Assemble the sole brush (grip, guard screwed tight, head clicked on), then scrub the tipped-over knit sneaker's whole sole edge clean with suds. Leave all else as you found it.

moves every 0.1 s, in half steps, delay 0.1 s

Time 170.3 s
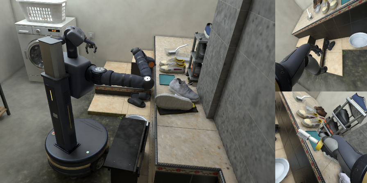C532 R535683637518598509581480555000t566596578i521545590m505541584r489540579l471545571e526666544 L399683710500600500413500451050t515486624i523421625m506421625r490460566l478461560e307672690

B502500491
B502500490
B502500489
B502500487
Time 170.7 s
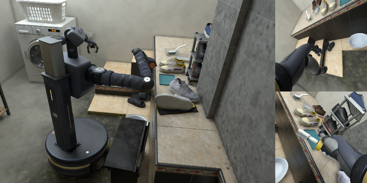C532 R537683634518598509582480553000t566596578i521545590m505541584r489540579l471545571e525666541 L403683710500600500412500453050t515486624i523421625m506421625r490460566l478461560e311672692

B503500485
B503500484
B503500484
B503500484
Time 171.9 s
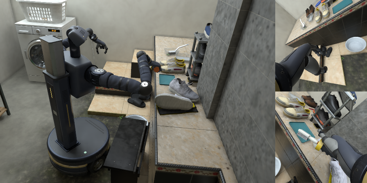C532 R546683615520598506589480541000t566596578i521545590m505541584r489540579l471545571e521666525 L425683710500600500406500467050t515486624i523421625m506421625r490460566l478461560e331672706

B502500488
B502500489
B502500491
B501500492
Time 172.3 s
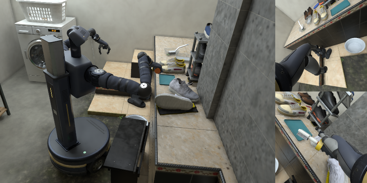C532 R548683610520598505590480537000t566596578i521545590m505541584r489540579l471545571e520666521 L431683709500600500405500470050t515486624i523421625m506421625r490460566l478461560e337672709

B501500494
B501500496
B501500498
hold
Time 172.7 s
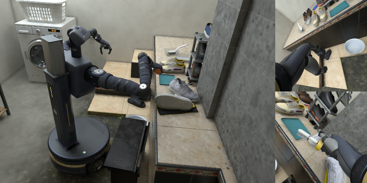C532 R549683607520598505591480536000t566596578i521545590m505541584r489540579l471545571e519666519 L433682709500600500404500472050t515486624i523421625m506421625r490460566l478461560e339672710

B500500498
B500500497
B501500494
B502500492
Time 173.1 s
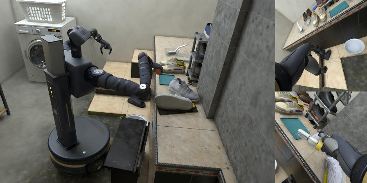C532 R549683606520598505591480535000t566596578i521545590m505541584r489540579l471545571e519666518 L434683709500600500404500473050t515486624i523421625m506421625r490460566l478461560e340672710

B502500491
B502500490
B502500488
B502500486
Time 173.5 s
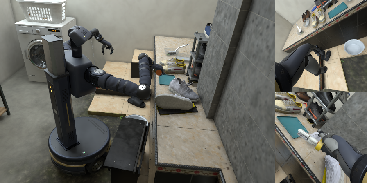C532 R550683603520598504592480533000t566596578i521545590m505541584r489540579l471545571e518666515 L438683708500600500403500475050t515486624i523421625m506421625r490460566l478461560e344672712

B503500485
B503500484
B503500484
B503500483
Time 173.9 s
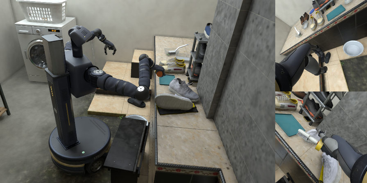C532 R552683596520598503594480529000t566596578i521545590m505541584r489540579l471545571e515666510 L445683707500600500402500480050t515486624i523421625m506421625r490460566l478461560e351672715

B503500483
B503500483
B504500483
B504500483
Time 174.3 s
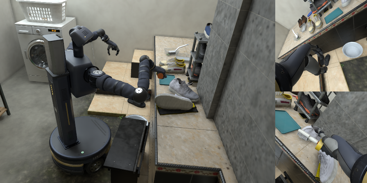C532 R554683589520598502595480524000t566596578i521545590m505541584r489540579l471545571e513666505 L452683705500600500401500485050t515486624i523421625m506421625r490460566l478461560e359672718

B503500483
B503500484
B503500485
B502500487
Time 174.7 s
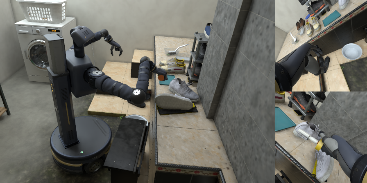C532 R555683581520598501596480519000t566596578i521545590m505541584r489540579l471545571e510666500 L460683702500600500401500490050t515486624i523421625m506421625r490460566l478461560e367672720

B502500488
B502500489
B502500490
B502500492
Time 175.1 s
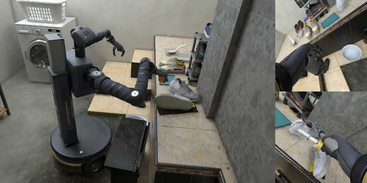C532 R556683576520598500597480515000t566596578i521545590m505541584r489540579l471545571e507666496 L465682700500600500400500494050t515486624i523421625m506421625r490460566l478461560e373672722

B501500494
B501500496
hold
hold
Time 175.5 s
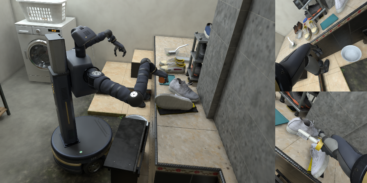C532 R556683573520598500597480513000t566596578i521545590m505541584r489540579l471545571e506666494 L468683699500600500400500496050t515486624i523421625m506421625r490460566l478461560e377672723

B500500499
B500500496
B501500494
B502500492
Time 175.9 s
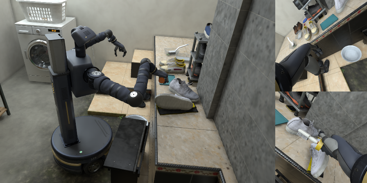C532 R556683572520598500597480513000t566596578i521545590m505541584r489540579l471545571e506666494 L468683699500600500400500496050t515486624i523421625m506421625r490460566l478461560e378672723

B502500491
B502500489
B502500488
B502500486
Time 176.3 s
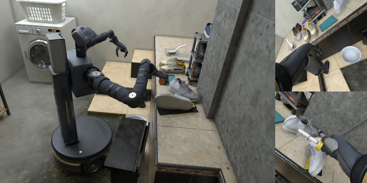C532 R556683568520598499597480510000t566596578i521545590m505541584r489540579l471545571e504666491 L472683697500600500400500499050t515486624i523421625m506421625r490460566l478461560e382672724

B503500485
B503500485
B503500484
B503500483
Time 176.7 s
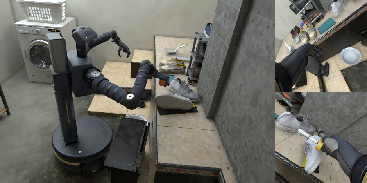C532 R557683562520598498598480506000t566596578i521545590m505541584r489540579l471545571e501666487 L478683694500600500400500503050t515486624i523421625m506421625r490460566l478461560e389672725

B504500483
B504500483
B503500483
B503500483
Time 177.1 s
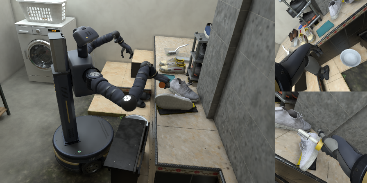C532 R557683555520598497598480501000t566596578i521545590m505541584r489540579l471545571e497666483 L485683691500600500400500508050t515486624i523421625m506421625r490460566l478461560e398672726

B503500483
B503500484
B503500486
B503500487
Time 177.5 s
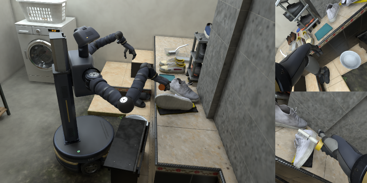C532 R556683547520598496598480496000t566596578i521545590m505541584r489540579l471545571e493666478 L492683687500600500401500513050t515486624i523421625m506421625r490460566l478461560e406672726

B502500488
B502500489
B502500491
B501500492
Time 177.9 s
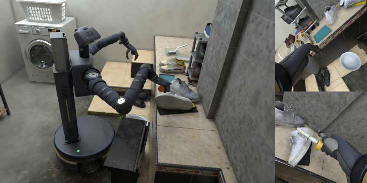C532 R556683542520598496598480492000t566596578i521545590m505541584r489540579l471545571e490666475 L496683684500600500401500517050t515486624i523421625m506421625r490460566l478461560e412672726

B501500494
B501500496
hold
B501500495
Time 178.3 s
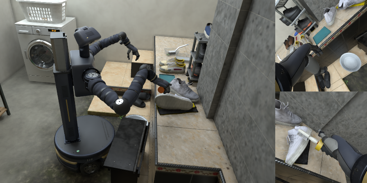C532 R555683539520598495597480490000t566596578i521545590m505541584r489540579l471545571e488666474 L499682682500600500402500519050t515486624i523421625m506421625r490460566l478461560e416672726

B502500487
B503500483
B502500489
hold
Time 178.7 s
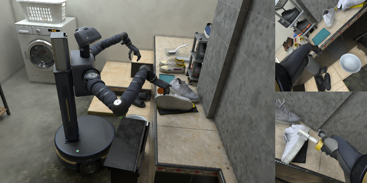C532 R554683534520598494597480487000t566596578i521545590m505541584r489540579l471545571e485666471 L502683679500600500402500522050t515486624i523421625m506421625r490460566l478461560e421672726

hold
hold
hold
hold
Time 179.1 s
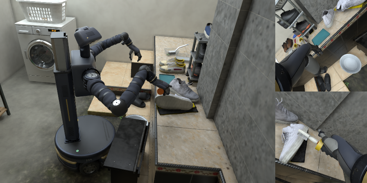C532 R554683534520598494597480487000t566596578i521545590m505541584r489540579l471545571e485666471 L503683679500600500403500523050t515486624i523421625m506421625r490460566l478461560e422672726

hold
hold
Lt513495501i501491500m500496501r500500501
Lt538475495i502475497m500484502r500501513l501501503
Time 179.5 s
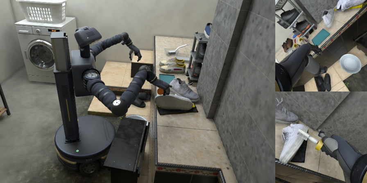C532 R554683534520598494597480487000t566596578i521545590m505541584r489540579l471545571e485666471 L503683679500600500403500523050t515486624i523421625m506421625r490460566l478461560e422672726

Lt552453480i503452485m499451495r496478546l497494527
Lt540436463i502450476m498443486r493427549l489462544
Lt505433454i501468480m498448476r492397515l476429528
Li500486489r496424490l483425498
